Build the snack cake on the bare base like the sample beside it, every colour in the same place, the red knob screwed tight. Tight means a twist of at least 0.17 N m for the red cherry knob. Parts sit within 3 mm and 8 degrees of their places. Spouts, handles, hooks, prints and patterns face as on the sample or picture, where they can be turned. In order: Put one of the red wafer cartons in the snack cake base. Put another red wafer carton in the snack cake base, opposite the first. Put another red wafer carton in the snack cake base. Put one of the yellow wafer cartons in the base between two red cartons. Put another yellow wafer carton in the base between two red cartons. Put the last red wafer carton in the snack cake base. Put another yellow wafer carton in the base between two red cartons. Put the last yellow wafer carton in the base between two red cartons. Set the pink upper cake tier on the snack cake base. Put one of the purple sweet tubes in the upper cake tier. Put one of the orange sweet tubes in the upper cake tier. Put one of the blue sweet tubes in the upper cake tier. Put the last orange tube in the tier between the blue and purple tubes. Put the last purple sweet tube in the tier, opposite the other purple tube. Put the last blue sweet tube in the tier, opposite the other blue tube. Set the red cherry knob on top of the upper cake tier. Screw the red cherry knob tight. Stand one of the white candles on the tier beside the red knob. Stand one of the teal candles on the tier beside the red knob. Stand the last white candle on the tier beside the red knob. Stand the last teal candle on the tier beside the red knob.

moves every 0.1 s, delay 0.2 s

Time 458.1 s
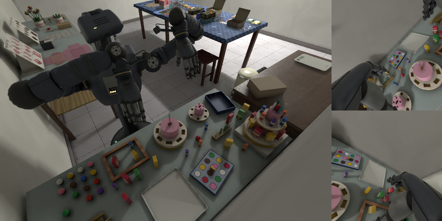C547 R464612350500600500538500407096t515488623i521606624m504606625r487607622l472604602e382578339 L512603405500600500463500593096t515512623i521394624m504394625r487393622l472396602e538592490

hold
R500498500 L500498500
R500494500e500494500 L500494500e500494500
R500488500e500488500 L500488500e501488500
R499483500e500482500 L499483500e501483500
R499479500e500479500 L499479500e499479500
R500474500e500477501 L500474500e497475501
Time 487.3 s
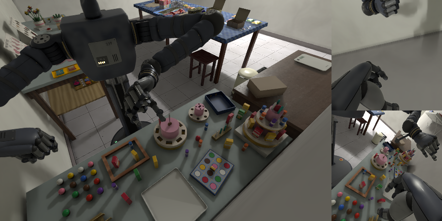C547 R404600298500600500583500556025t515519625i515574625m506543574r490540566l479539559e337584333 L476579312548528417573541555040t515493625i515420625m506456575r490460566l479461560e536553408

L454499512513495506500t500488499i501515498m500500498r500500498l500499499
L456498512513494506500t500497500i500501500m500500499r500500499l500499500
L457499511513494507500t500496500
L459505510513494508500m500500501r500500501l500500501e465490476
L463513510512494509500e466497477
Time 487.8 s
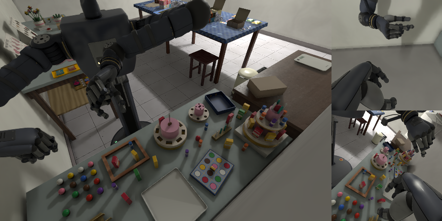C547 R404600298500600500583500556025t515519625i515574625m506543574r490540566l479539559e337584333 L451579320552552432562532572028t515484624i515426625m506456574r490460565l479460559e517542392

L469522508511493509500e472506478
L475529505511493510500e477514480
L481534504511493510500e483519483
L485537503511493510500e487522485
L489539502510493511500
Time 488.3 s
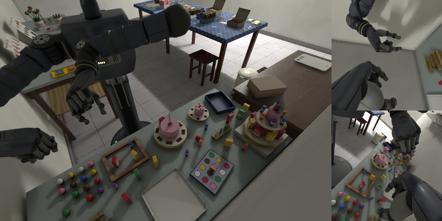C547 R404600298500600500583500556025t515519625i515574625m506543574r490540566l479539559e337584333 L435593325548574453547523585029t515484625i515423625m506456574r490460566l478461560e502546381

L491540502510493512500
L493541501509492512500
L494541500508492512500e496530493
L495543500508492512500e500529496
L496545501508492512500
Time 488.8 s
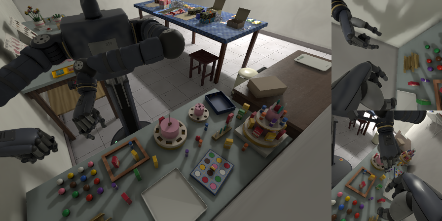C547 R404600298500600500583500556025t515519625i515574625m506543574r490540566l479539559e337584333 L429616327536590476529514595029t515484625i515423625m506456574r490460566l478461560e498562375

L498546501507491513500
L500548500506491513500
L500550500506491513500e505537505
L500551500505491513500e503535506
L500547500503493511500e502533507
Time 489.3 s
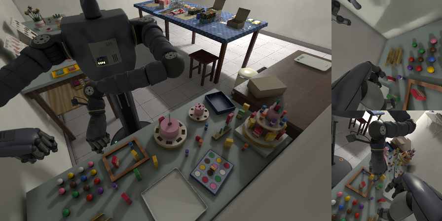C547 R404600298500600500583500556025t515519625i515574625m506543574r490540566l479539559e337584333 L427641327518598492512506599029t515484625i515423625m506456574r490460566l478461560e499578375

L500540500502494509500e503529508
L501531500502496506500
L501523501501497504500
L500513501
hold
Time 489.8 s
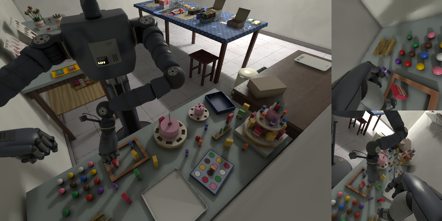C547 R404600298500600500583500556025t515519625i515574625m506543574r490540566l479539559e337584333 L426664328501600500499500600029t515484625i515423625m506456574r490460566l478461560e501597379

L500500500500500500500
L500499500
hold
L501501499
L501505499
L501509499
L500512500t500496500i500502500
